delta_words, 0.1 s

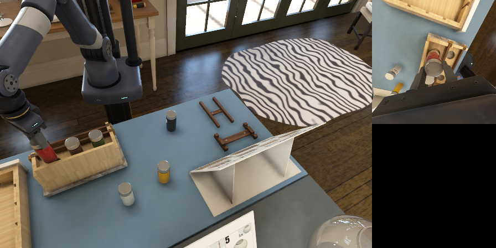R -416 582 419, 1 100 -1, -87 1 49, 42. Base. Camera 820, 4 75 66, 100 -5 0

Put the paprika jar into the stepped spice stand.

R down 20 near 1 cw 2 close 10 B500500500
